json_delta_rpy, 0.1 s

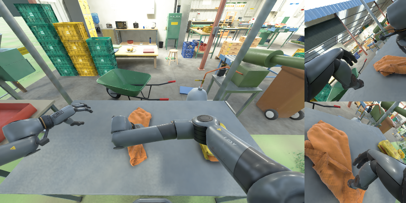R 461 93 84, -7 12 -99, 58 -80 -14, 49, tips 17 14 123, 26 79 125, 6 79 125, -15 79 121. L 497 371 231, 46 -34 -82, -67 48 -57, 60, tips 17 -8 124, 27 -85 124, 6 -85 124, -16 -85 121. Base. Head 0 42. Camera 134 0 671, 74 0 -67, 0 -100 0

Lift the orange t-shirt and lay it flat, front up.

{"right": {"position": {"x": -0.4, "y": 0.2, "z": -7.5}, "rotation": {"roll": 0.1, "pitch": 0.5, "yaw": -0.3}}, "left": {"grip": 0.63}}
